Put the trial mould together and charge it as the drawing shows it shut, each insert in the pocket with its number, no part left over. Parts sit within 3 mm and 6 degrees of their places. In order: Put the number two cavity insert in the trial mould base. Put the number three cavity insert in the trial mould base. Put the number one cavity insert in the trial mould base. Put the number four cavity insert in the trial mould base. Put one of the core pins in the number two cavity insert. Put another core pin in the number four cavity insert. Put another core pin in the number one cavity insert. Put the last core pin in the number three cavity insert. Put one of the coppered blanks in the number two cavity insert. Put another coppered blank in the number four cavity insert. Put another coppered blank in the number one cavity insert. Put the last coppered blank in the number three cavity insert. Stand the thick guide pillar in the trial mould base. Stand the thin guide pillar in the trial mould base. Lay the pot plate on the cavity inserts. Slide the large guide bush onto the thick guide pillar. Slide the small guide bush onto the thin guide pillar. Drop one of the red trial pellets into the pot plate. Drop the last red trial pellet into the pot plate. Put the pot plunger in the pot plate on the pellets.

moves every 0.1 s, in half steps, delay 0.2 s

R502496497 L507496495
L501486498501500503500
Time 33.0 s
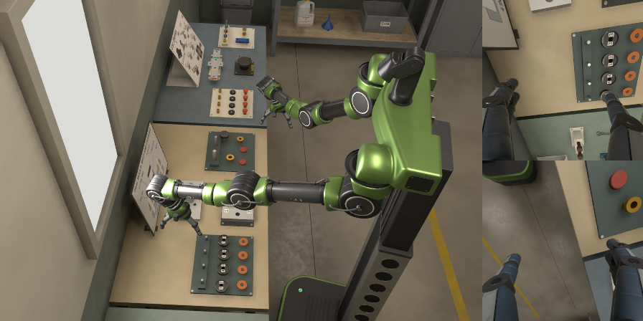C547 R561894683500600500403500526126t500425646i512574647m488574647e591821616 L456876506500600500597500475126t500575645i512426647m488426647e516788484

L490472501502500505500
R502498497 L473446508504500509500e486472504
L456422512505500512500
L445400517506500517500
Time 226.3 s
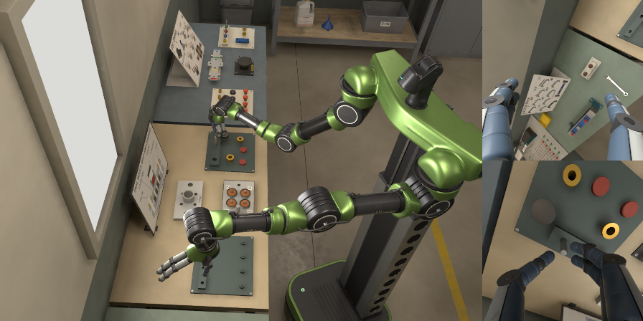C547 R486899668500600500555500416024t500479645i512520647m488520647e568845606 L471803417453587486581549532126t500575645i512426647m488426647e566758443

R504498497
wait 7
R504496497
hold
hold
hold
hold
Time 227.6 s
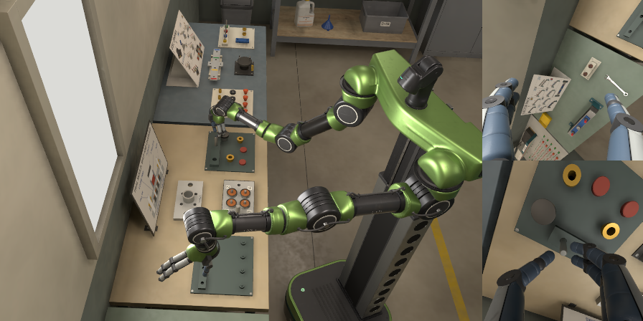C547 R486899668500600500555500416024t500479645i512520647m488520647e568845605 L471803417453587486581549532126t500575645i512426647m488426647e566758443

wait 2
R501512498
R501526498
R501534498
R503532499
R503524499
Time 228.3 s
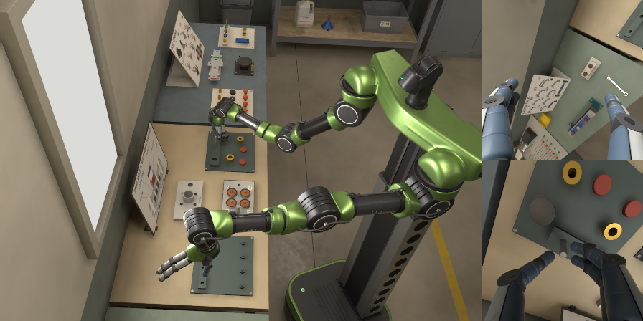C547 R485903668500600500555500416024t500479645i512520647m488520647e568845606 L471803417453587486581549532126t500575645i512426647m488426647e566758443

R504516497
R504508497
hold
hold
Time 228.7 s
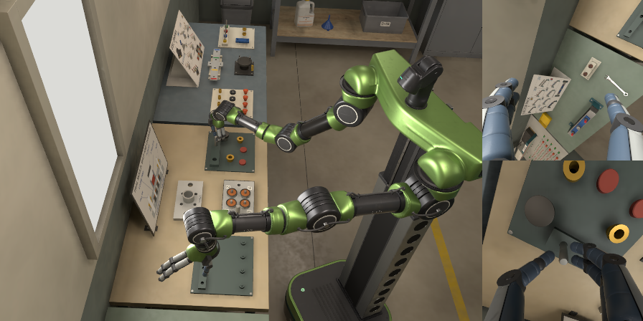C547 R485907668500600500555500416024t500479645i512520647m488520647e568845606 L471803417453587486581549532126t500575645i512426647m488426647e566758443

hold
Rt500506501m500495501
hold
Rt500506500m500495500
Rm500494499
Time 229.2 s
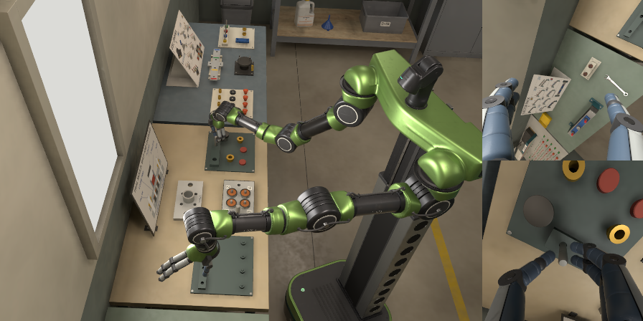C547 R485907668500600500555500416020t500482646i512520647m488518647e568845606 L471803417453587486581549532126t500575645i512426647m488426647e566758443

hold
hold
Rm500496499
Rt500501500m500495499
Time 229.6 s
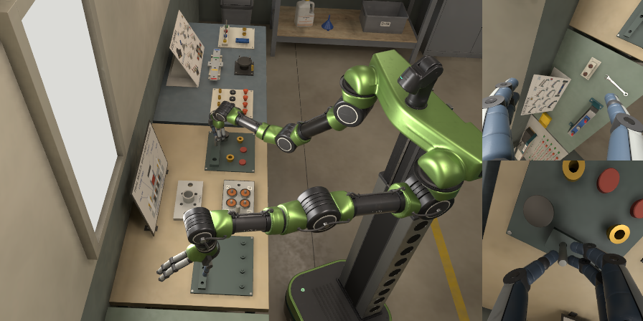C547 R485907668500600500555500416014t500485646i512520647m488513647e568845606 L471803417453587486581549532126t500575645i512426647m488426647e566758443

Rt500502500m500493498
Rm500493498
Rt500503499m500493497
Rt500504498
hold
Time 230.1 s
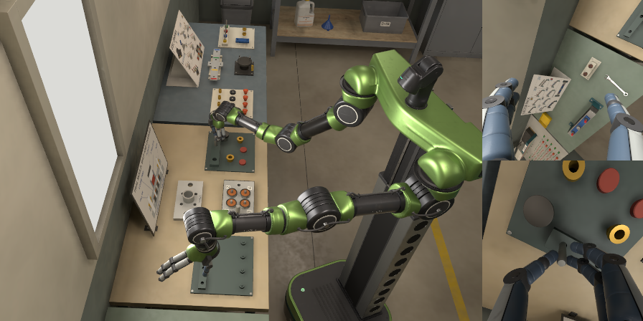C547 R485907668500600500555500416013t500485646i512520647m488511647e568845606 L471803417453587486581549532126t500575645i512426647m488426647e566758443

hold
R503486499
R503474499
R503460499
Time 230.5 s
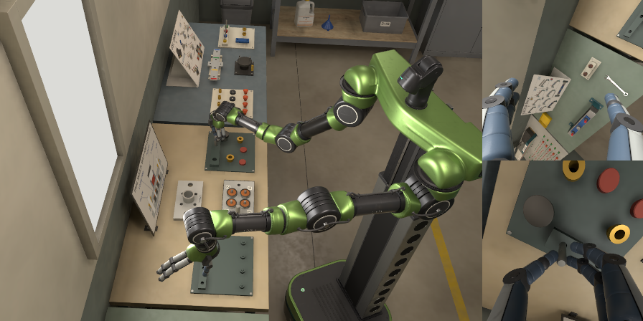C547 R485907668500600500555500416013t500485646i512520647m488511647e568845606 L471803417453587486581549532126t500575645i512426647m488426647e566758443

R505456496
R509456484
R516464468
R530472439
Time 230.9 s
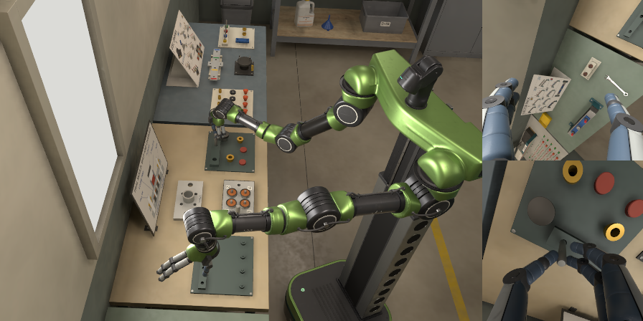C547 R485902668500600500555500416013t500485645i512520647m488511647e568845605 L471803417453587486581549532126t500575645i512426647m488426647e566758443

R543480412
R552484392
R557488383
R559490379
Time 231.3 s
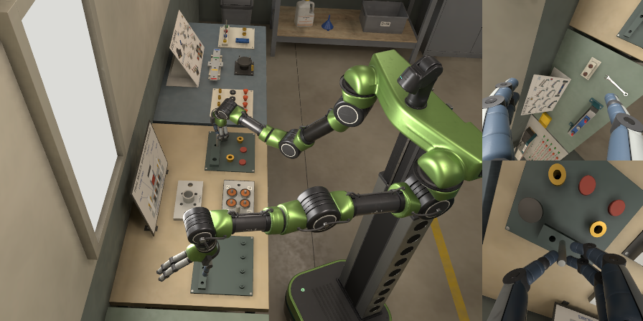C547 R489898660499600500555500416013t500485645i512520647m488511647e573851600 L471803417453587486581549532126t500575645i512426647m488426647e566758443

R558494377
R558498377
R558502377
R557504378
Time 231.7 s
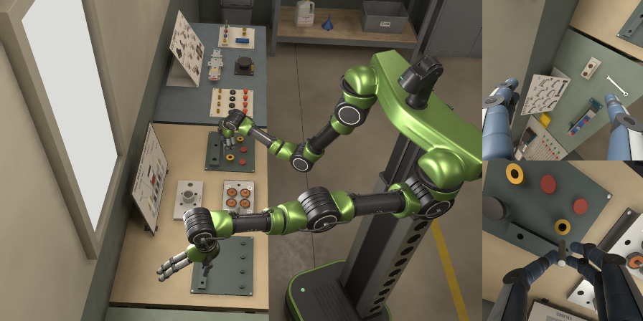C547 R499896640499600501555501416013t500485645i512520647m488511647e585859588 L471803417453587486581549532126t500575645i512426647m488426647e566758443

R557506378
R554508384
R551510393
R540514417
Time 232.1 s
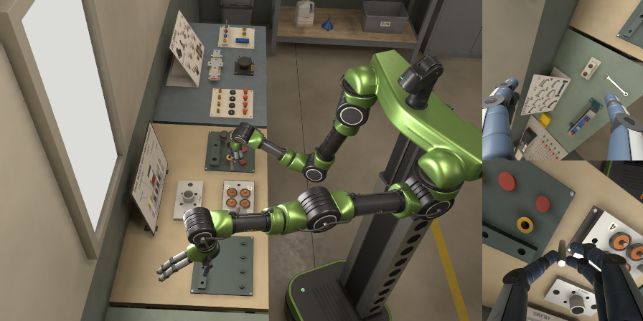C547 R509897616499600501555501416013t500485645i512520647m488511647e601864577 L471803417453587486581549532126t500575645i512426647m488426647e566758443

R528516442
R518516469
R509514484
hold
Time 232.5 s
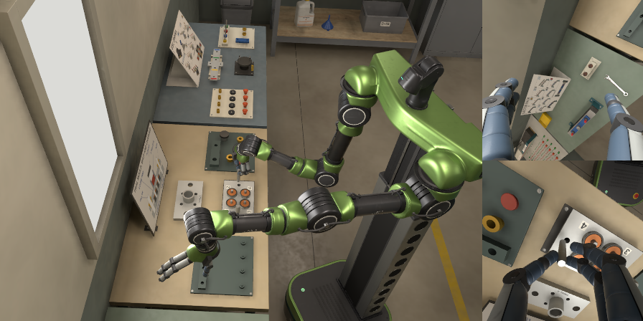C547 R515899604499600501555501416013t500485645i512520647m488511647e608865575 L471803416453587486581549532126t500575645i512426647m488426647e566758443

hold
hold
hold
hold
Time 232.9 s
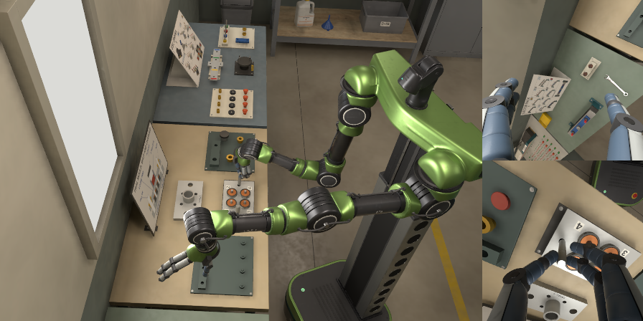C547 R516901602500600500555500416013t500485645i512520647m488511647e609865574 L471803417453587486581549532126t500575645i512426647m488426647e566758443

hold
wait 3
R502502501
R502506501501500503500
R502506501
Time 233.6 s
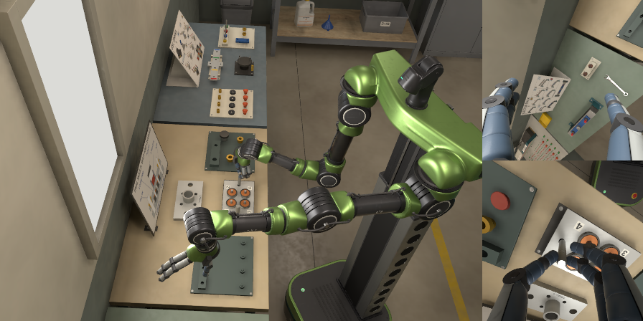C547 R516901602500600500555500416013t500485645i512520647m488511647e609865574 L471803417453587486581549532126t500575645i512426647m488426647e566758443

R503504499
R503504499
R503506499
R503508499
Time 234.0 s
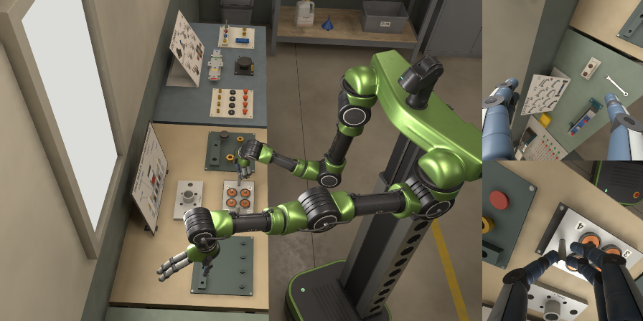C547 R516902602499600500555501416013t500485645i512520647m488511647e610865574 L471803417453587486581549532126t500575645i512426647m488426647e566758443

R503510499
R503510499
R502510501
R502512501
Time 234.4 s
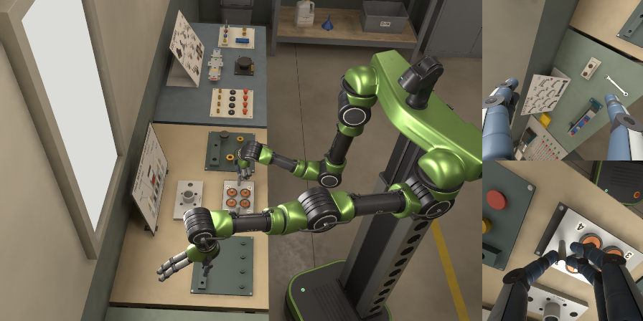C547 R516904602499600500555501416013t500485645i512520647m488511647e610865574 L471803417453587486581549532126t500575645i512426647m488426647e566758443

R503512499
R503512499
R503510499
R502506501
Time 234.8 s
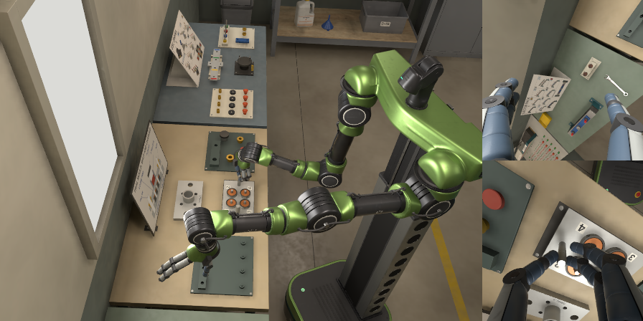C547 R516907602499600500555501416013t500485645i512520647m488511647e611865574 L471803417453587486581549532126t500575645i512426647m488426647e566758443

hold
hold
R503498499
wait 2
R503498499t500501500m500501500
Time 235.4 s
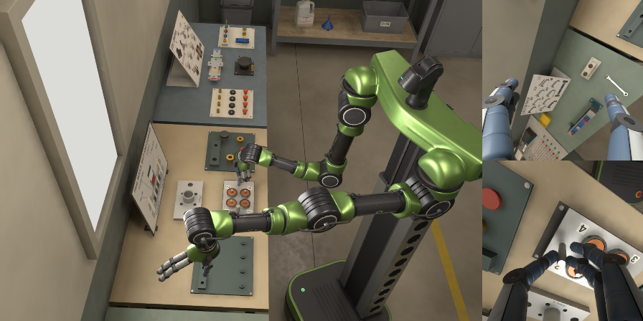C547 R516908602499600500555501416013t500485645i512520647m488511647e611865574 L471803417453587486581549532126t500575645i512426647m488426647e566758443

Rt500499500m500499500
Rt500498500i500502500m500501500
Rt500497500i500503500m500502500
Rt500496500i500505500m500504500
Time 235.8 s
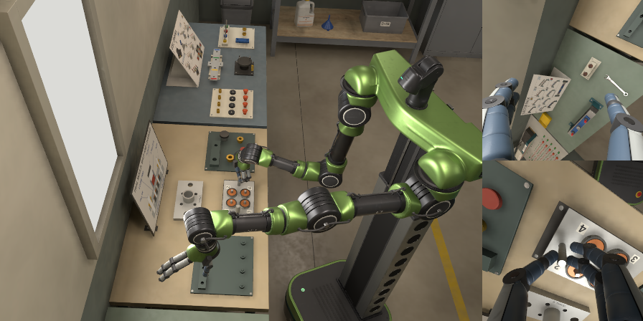C547 R516908602499600500555501416015t500484646i512520647m488512647e611865574 L471803417453587486581549532126t500575645i512426647m488426647e566758443

Ri500502500
Rt500497500i500499500m500506500
Ri500496500
Ri500497500
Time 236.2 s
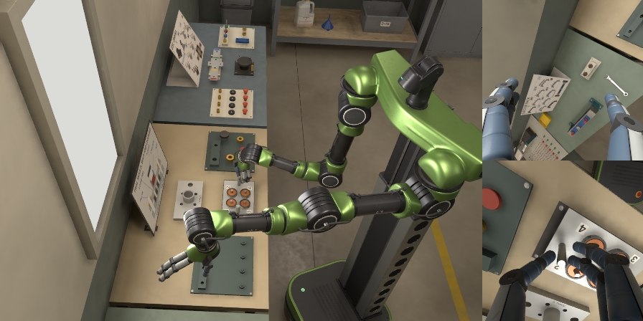C547 R516908602499600500555501416022t500480646i512524647m488515647e611865574 L471803417453587486581549532126t500575645i512426647m488426647e566758443

hold
R502500501
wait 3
R490490497t500496500i500503500m500504500
R474482490t500488500i500512500m500512500
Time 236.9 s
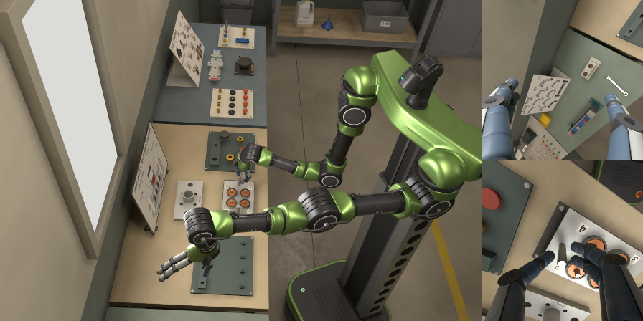C547 R516908602499600500555501416024t500479646i512520647m488520647e611865574 L471803417453587486581549532126t500575645i512426647m488426647e566758443

R441480478t500480500i500519500m500520500
R412484469
R389488460
R378490456
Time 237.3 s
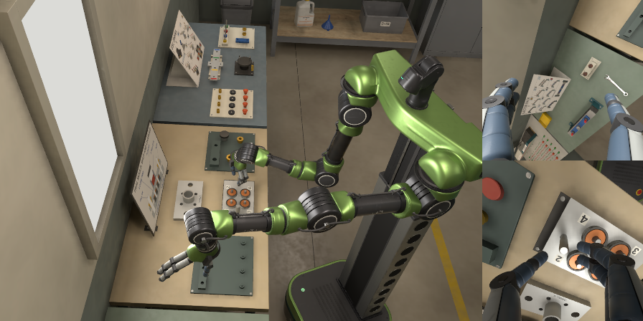C547 R507906599499600500555501416056t500462646i512536647m488536647e603864575 L471803417453587486581549532126t500575645i512426647m488426647e566758443

R374492454500500500500
R372494453
R372498453500500500500
R374500454
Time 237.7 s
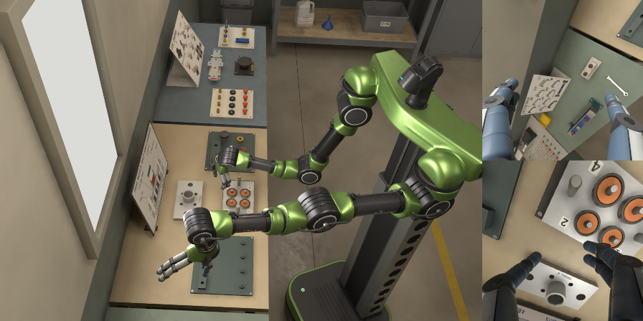C547 R486905592500600500555501416064t500459646i512539647m488540647e582859574 L471803417453587486581549532126t500575645i512426647m488426647e566758443

R378502456
R387504459
R411506466
R438508476
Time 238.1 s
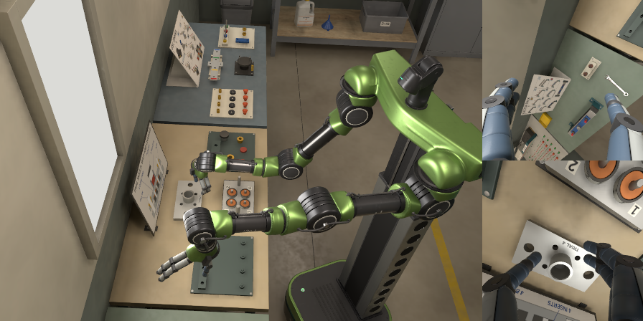C547 R464906584500600501555500416064t500459646i512539647m488540647e561848572 L471803417453587486581549532126t500575645i512426647m488426647e566758443

R465510485
R483510493499500502500
hold
hold
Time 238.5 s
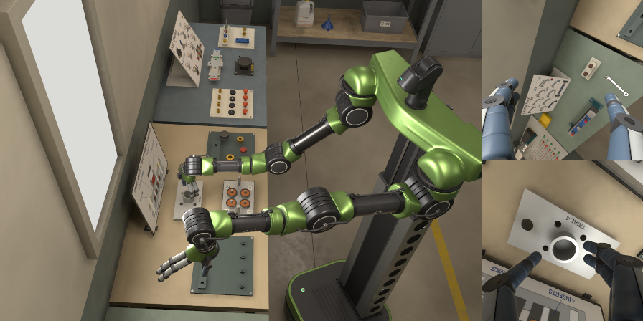C547 R456908581500600500554500416064t500459646i512539647m488540647e552840570 L470803416453587486581549532126t500575645i512426647m488426647e566758443

hold
hold
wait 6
R505496498
hold
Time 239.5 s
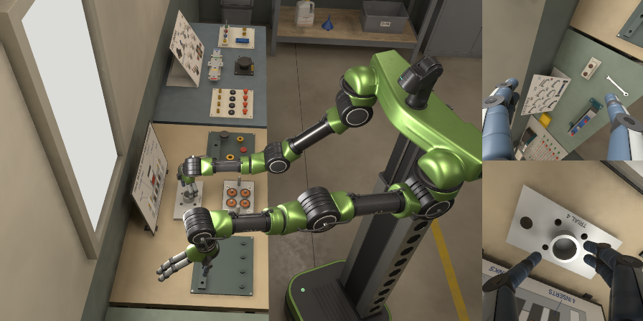C547 R455909581500600500554500416064t500459646i512539647m488540647e551839570 L471803417453587486581549532126t500575645i512426647m488426647e566758443

hold
hold
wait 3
R503516499
R504534497
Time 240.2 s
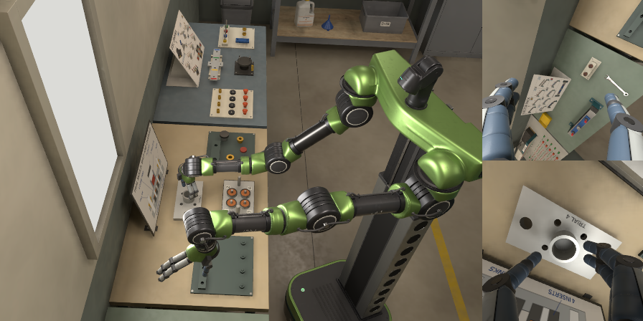C547 R456908581500600500554500416064t500459646i512539647m488540647e552840570 L471803416453587486581549532126t500575645i512426647m488426647e566758443

R504546497
R504542497
R503532499500500500500
R503520499
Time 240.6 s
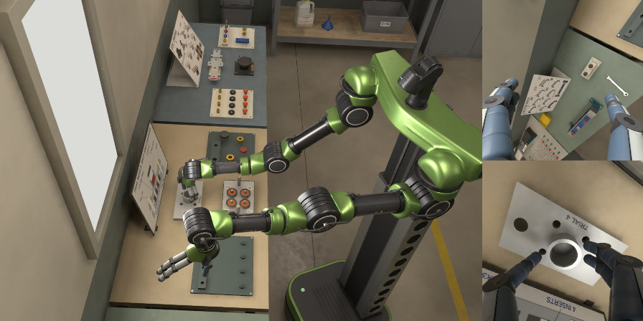C547 R456915580500600500554500416064t500459646i512539647m488540647e550838570 L471803416453587486581549532126t500575645i512426647m488426647e566758443

R504510500
hold
hold
hold
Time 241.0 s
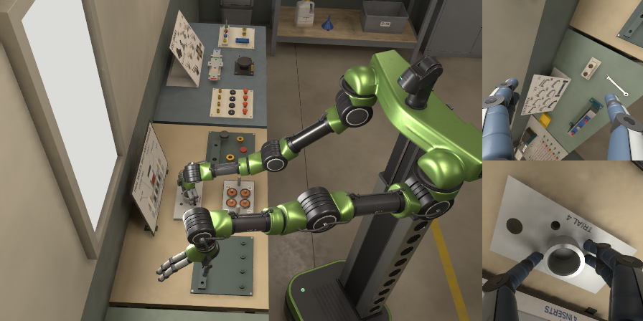C547 R455918580500600500555500416064t500459646i512539647m488540647e548836570 L471803416453587486581549532126t500575645i512426647m488426647e566758443

Rt500505500i500495500m500495500
hold
Rt500505500i500495500m500495500
Rt500505500i500495500m500495500
Rt500505500i500495500m500495500
Rt500505500i500495500m500495500
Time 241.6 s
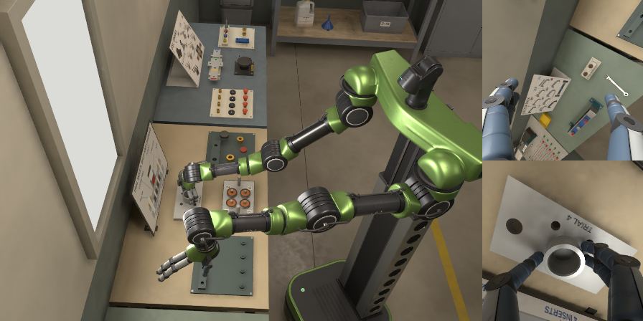C547 R455918580500600500554500416054t500464646i512535647m488535647e548836570 L471803416453587486581549532126t500575645i512426647m488426647e566757443

Rt500505500i500500499m500499500
Rt500505499i500496499m500496499
Rt500514496i500489498m500488497
Rt500523492i500481496m500481495
Rt500525491i500480495m500479494
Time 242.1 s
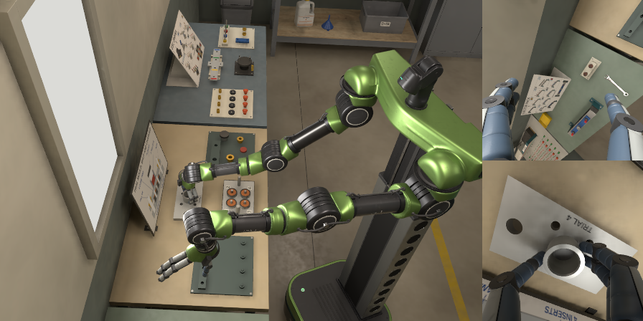C547 R455918580500600500554500416047t500469646i512532646m488532647e548836570 L471803416453587486581549532126t500575645i512426647m488426647e566758443

Ri500479495m500479495
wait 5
R505494498
hold
hold
hold
R505490498
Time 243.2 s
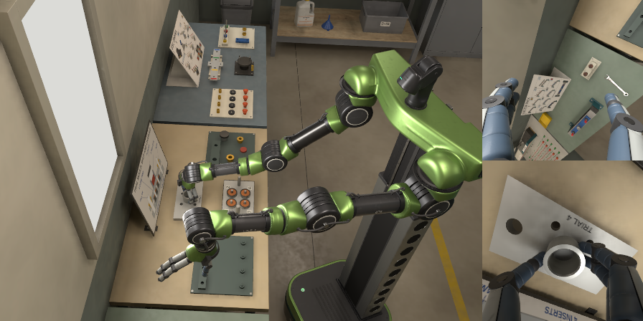C547 R455919580500600500554500416045t500470645i512531646m488531647e548837570 L470803417453587486581549532126t500575645i512426647m488426647e566757443

R505486498
R504482500
R503476499
R503468499
R504460497
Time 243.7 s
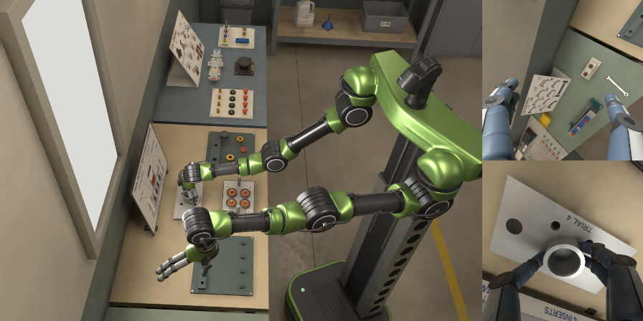C547 R456918580501600500554500416045t500469645i512531646m488531647e549837570 L470803417453587486581549532126t500575645i512426647m488426647e566757443

R508454498
R513440498
R519432499
R526428499
